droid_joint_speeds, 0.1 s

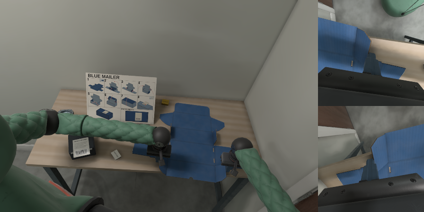R joints 24 59 -45 100 58 -79 17, 656 -477 892, 0 -1 -100, -25 97 -1, 0. L joints 43 16 -79 100 45 -93 93, 571 -136 892, 0 0 -100, -24 97 0, 0. Torso joints 934. Base. Camera 65 -263 1882, 64 19 -75, 35 -93 7

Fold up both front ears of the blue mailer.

[0.02, -0.02, 0.00, 0.13, -0.02, -0.09, 0.12, 1.00, 0.04, -0.12, 0.03, -0.07, 0.03, -0.06, 0.01, 1.00, -0.002, 0.000, 0.000, 0.00]
